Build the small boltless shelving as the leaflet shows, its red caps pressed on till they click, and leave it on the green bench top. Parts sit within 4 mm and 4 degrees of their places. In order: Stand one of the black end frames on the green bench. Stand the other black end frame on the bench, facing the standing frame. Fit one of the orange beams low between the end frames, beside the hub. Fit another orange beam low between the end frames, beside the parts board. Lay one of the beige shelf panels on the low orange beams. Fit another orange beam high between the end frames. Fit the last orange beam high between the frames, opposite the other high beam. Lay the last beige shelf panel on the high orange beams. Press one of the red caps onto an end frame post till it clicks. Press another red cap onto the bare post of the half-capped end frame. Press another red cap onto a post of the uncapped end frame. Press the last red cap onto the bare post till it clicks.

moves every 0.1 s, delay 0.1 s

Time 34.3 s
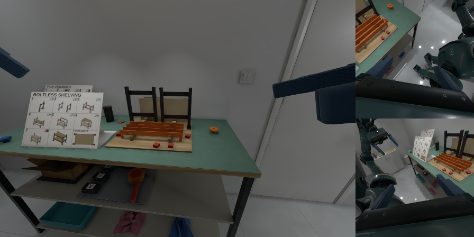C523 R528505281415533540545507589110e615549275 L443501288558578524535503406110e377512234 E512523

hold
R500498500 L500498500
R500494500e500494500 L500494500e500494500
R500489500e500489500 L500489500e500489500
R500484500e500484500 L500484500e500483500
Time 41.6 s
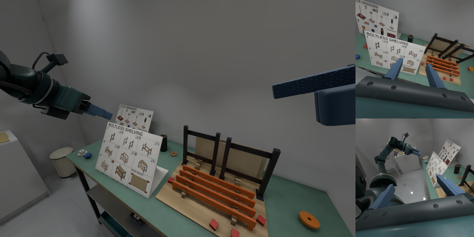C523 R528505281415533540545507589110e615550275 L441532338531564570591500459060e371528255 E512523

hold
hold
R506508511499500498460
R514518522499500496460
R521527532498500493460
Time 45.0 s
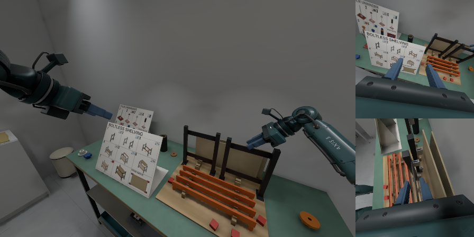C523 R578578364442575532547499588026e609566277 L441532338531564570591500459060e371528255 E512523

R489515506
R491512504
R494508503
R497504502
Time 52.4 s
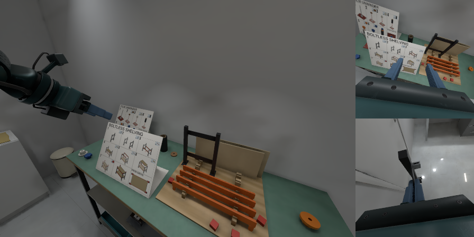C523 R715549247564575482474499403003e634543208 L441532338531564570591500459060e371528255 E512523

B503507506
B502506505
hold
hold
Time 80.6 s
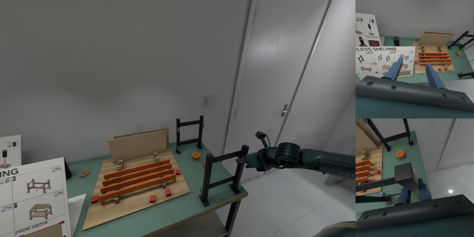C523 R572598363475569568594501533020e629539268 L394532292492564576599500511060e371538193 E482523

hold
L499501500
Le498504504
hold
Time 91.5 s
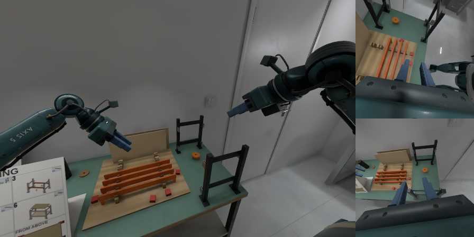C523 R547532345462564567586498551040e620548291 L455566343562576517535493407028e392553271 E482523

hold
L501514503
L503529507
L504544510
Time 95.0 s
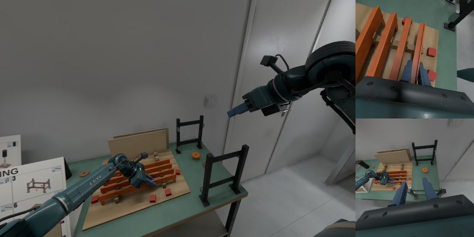C523 R547532345462564567586498551040e620548291 L470633358562576518535493407015e415581277 E482523

L499468500500499500500
L499453501500492501500
L499448502500486501500
L499449503501482500500
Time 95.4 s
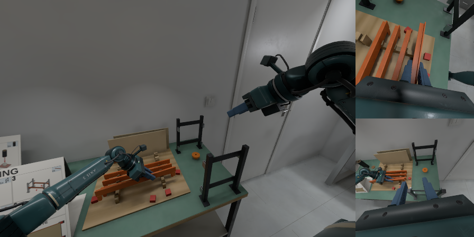C523 R547532345462564567586498551040e620548291 L470619359560576522542493410015e410577277 E482523

L498454503501481500500
L498459502501480500500
L497461503501480500500
L495464504500480500500
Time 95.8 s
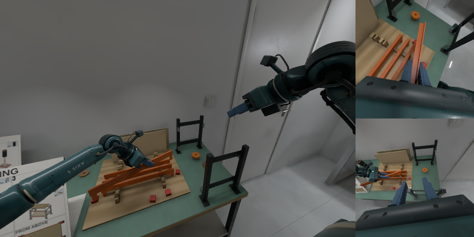C523 R547532345462564567586498551040e620548291 L469600360552576539565495425015e402568275 E482523

L493465506500481500500
L491467507500481501500
L489469507500480501500
L486470508500480501500
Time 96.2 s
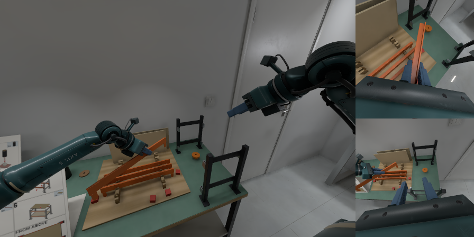C523 R547532345462564567586498551040e620548291 L466585362538576552584495446015e399560275 E482523

L484472509501480500500
L481474511501480500500
L478476512500481501500
L475479514500481501500
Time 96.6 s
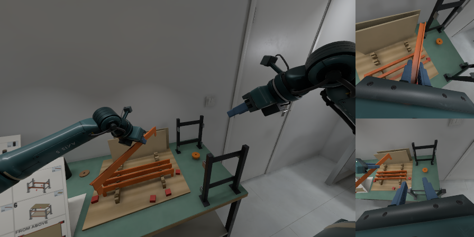C523 R547532345462564567586498551040e620548291 L458574366521576562596496473015e400553277 E482523

L473482515500480501500
L471486516500480501500
L469488516500480501500
L466492517500480501500
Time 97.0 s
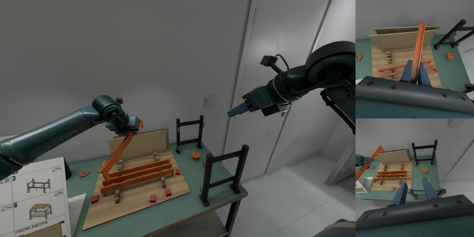C523 R547532345462564567586498551040e620548291 L447567372502576565600497501015e402547279 E482523

L464494519500480501500
L461498520500481501500
L461499521500481501500
L462500520500484500500
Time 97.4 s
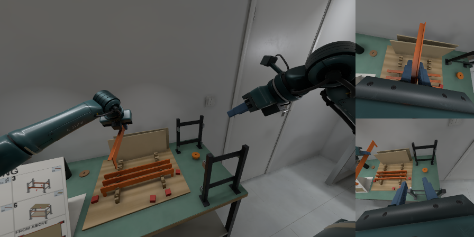C523 R547532345462564567586498551040e620548291 L431566380482576562596498529015e407543281 E482523

L468501517500487500500
L480501510500493501500
hold
hold
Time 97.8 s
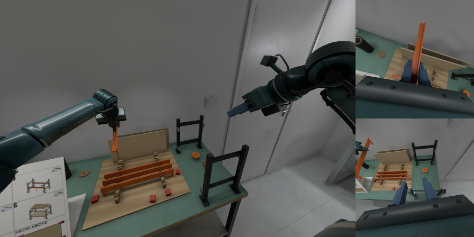C523 R547532345462564567586498551040e620548291 L420566386472576558590499544015e413541284 E482523

hold
B500499499
L500500500500500499500 B504495490
B510487475
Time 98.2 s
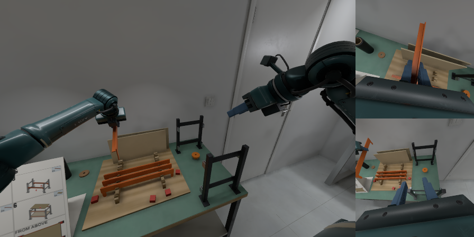C523 R547532345462564567586498551040e620548291 L420566386472576559590499544015e413541284 E482523

B517478458
B521472448
L503500501 B522471445
B519474452
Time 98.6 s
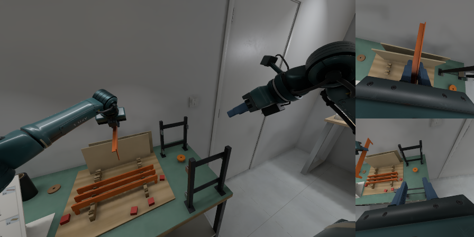C523 R547532345462564567586498551040e618548291 L420566386473576559590498544015e410541280 E482523

B513481465
B506491482
hold
B500500500
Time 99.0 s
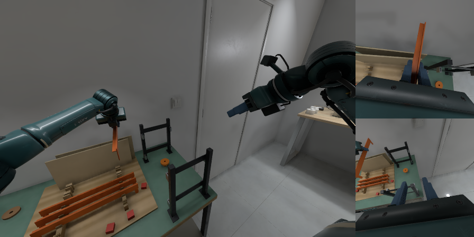C523 R547533345462564567586498551040e620548291 L420566386472576559590499544015e412541284 E482523

B501499498
B503497495
B503496493
B504496491
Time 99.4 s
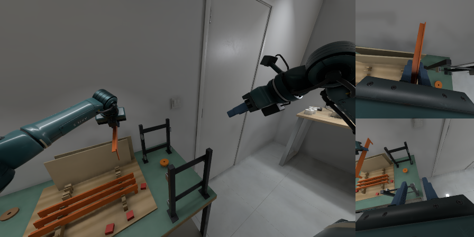C523 R547532345462564567586498551040e620548291 L420566386473576559590498544015e412541284 E482523

B504495490
B505494489
B505493488
B505493486
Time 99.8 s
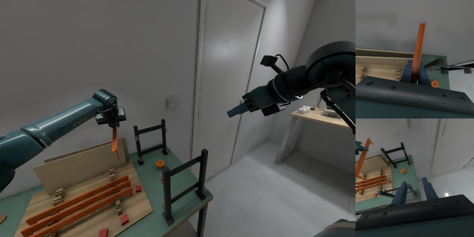C523 R547532345462564567586498551040e620548291 L420566386473576559590498544015e412541283 E482523

B506493486
B506493485
B506492484
B506491484
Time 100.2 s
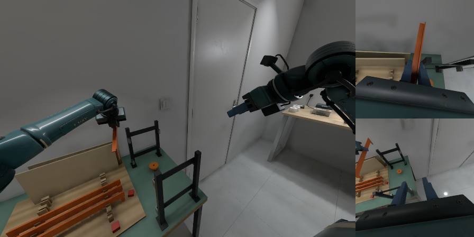C523 R547532345462564567586498551040e620548291 L420566386473576559590498544015e412541283 E482523

B507491484
B507491483
B507492483
B507492483
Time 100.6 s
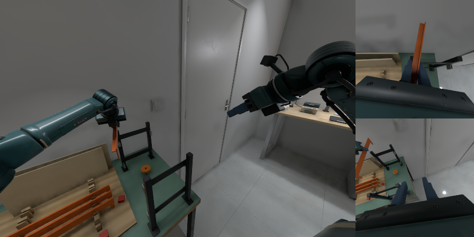C523 R547532345462564567586498551040e620548291 L420566386473576559590498544015e412541283 E482523

B507492483
B506491484
B506492485
B506492486
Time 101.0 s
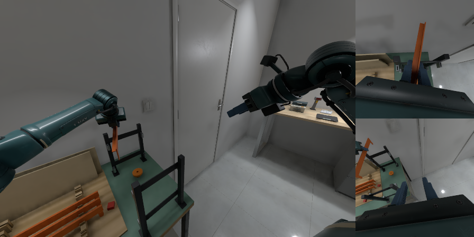C523 R547532345462564567586498551040e620548291 L420566386473576559590498544015e412541283 E482523

B506493486
B505493487
B505494488
B504495490
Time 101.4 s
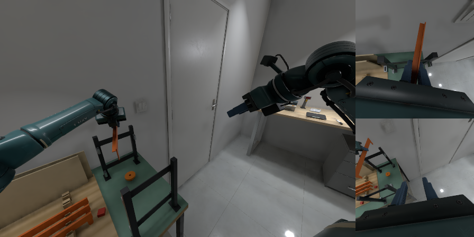C523 R547532345462564567586498551040e620548291 L420566386473576559590498544015e412541283 E482523

B504496491
B503496493
B502497494
B501498496
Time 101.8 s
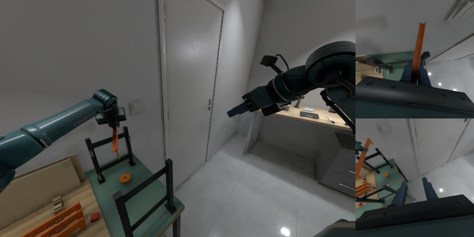C523 R547532345462564567586498551040e620548291 L420566386473576559590498544015e412541284 E482523

B501499497
hold
hold
B501499499
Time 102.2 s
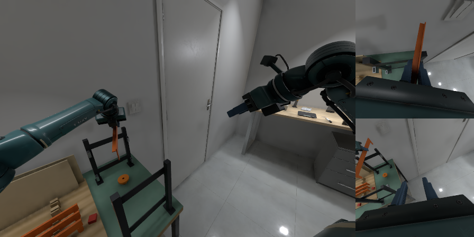C523 R547532345462564567586498551040e620548291 L420566386473576559590498544015e412541284 E482523

hold
B501499498
B501499497
B501498496
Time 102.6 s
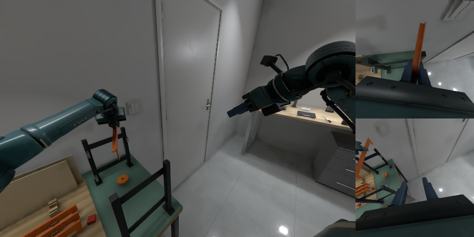C523 R547532345462564567586498551040e620548291 L420566386473576559590498544015e412541284 E482523

B501498496
B502498496
B502498496
B502497495
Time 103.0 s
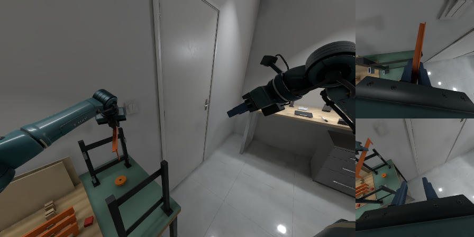C523 R547532345462564567586498551040e620548291 L420566386473576559590498544015e412541284 E482523

B502497494
B503497494
B503497494
B503496493
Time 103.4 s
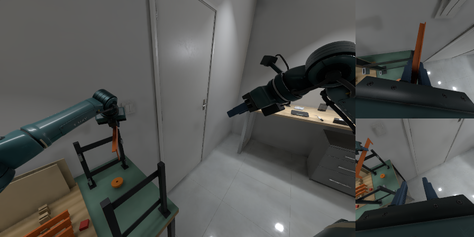C523 R547532345462564567586498551040e620548291 L420566386473576559590498544015e412541284 E482523

B503496492
B503496492
B503496493
B503496492
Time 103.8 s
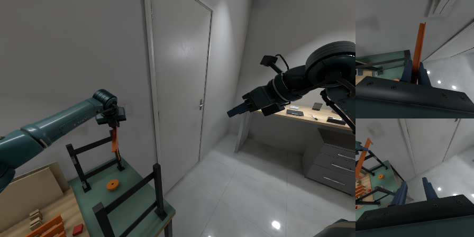C523 R547532345462564567586498551040e620548291 L420566386473576559590498544015e412541284 E482523

B503496492
B503496491
B504495492
B504495492
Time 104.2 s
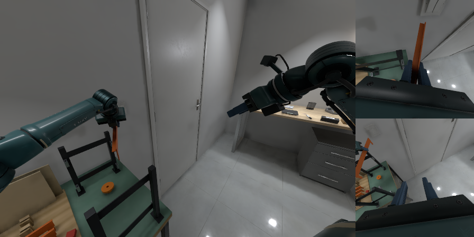C523 R547532345462564567586498551040e620548291 L420566386473576559590498544015e412541284 E482523

B504495492
B503496491
B503496491
B503496491
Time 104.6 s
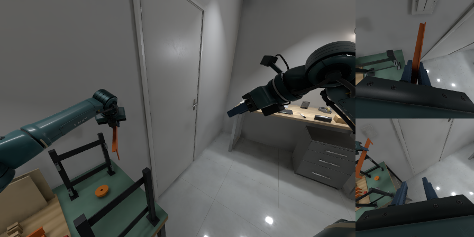C523 R547532345462564567586498551040e620548291 L420566386473576559590498544015e412541284 E482523

B504496492
B504496492
B503496492
B503496492
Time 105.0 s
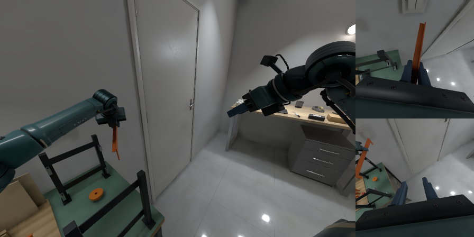C523 R547532345462564567586498551040e620548291 L420566386473576559590498544015e412541284 E482523

B503496493
B503496493
B503496493
B503497493
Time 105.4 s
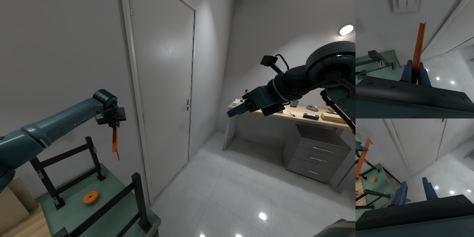C523 R547532345462564567586498551040e620548291 L420566386473576559590498544015e412541284 E482523

B502497494
B502497495
B502497495
B502498496
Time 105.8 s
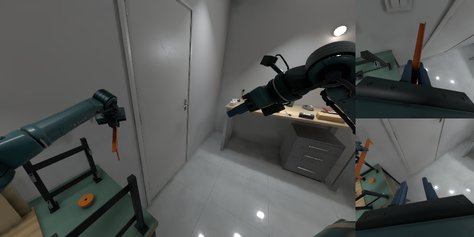C523 R547532345462564567586498551040e620548291 L420566386473576559590498544015e412541284 E482523

B501498496
B501498497
B501499497
B501499498
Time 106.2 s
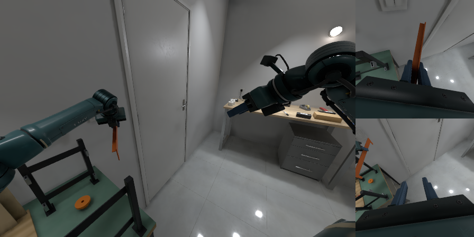C523 R547532345462564567586498551040e620548291 L420566386473576559590498544015e412541284 E482523

B501499498
hold
hold
hold
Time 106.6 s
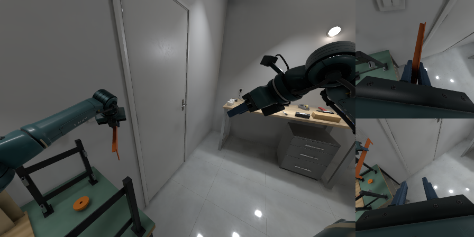C523 R547532345462564567586498551040e620548291 L420566386473576559590498544015e412541284 E482523

L497511492500495500500
L495522485500490500500
L494530480499485500500
L494531479499482500500
